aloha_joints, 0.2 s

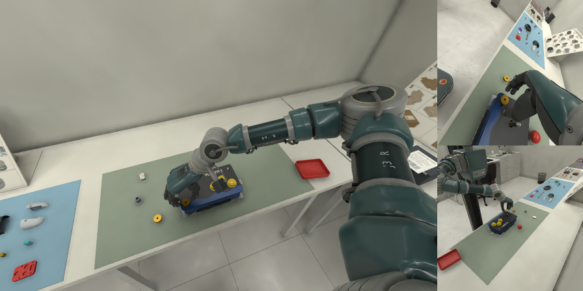R joints 93 48 -113 114 -79 36 150, 429 -32 79, 0 -1 -100, 6 100 -1, 34, tips 15 22 124, 24 71 125, 7 71 125, -10 40 66, -21 39 60. Torso joints 686. Base. Head -20 46. Camera 129 -31 607, 65 -24 -72, -34 -94 0
[1.616, 0.830, -1.973, 1.998, -1.385, 0.634, 2.620, 0.35, 0.015, 0.022, 0.124, 0.024, 0.071, 0.125, 0.007, 0.071, 0.125, -0.010, 0.040, 0.066, -0.021, 0.039, 0.060, 0.686, 0.000, 0.000, 0.000, -0.351, 0.799]

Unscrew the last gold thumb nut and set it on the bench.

[1.591, 0.820, -1.982, 1.982, -1.402, 0.615, 2.614, 0.33, 0.015, 0.024, 0.124, 0.024, 0.069, 0.125, 0.007, 0.070, 0.125, -0.010, 0.040, 0.065, -0.021, 0.039, 0.060, 0.686, 0.000, 0.000, 0.000, -0.352, 0.799]
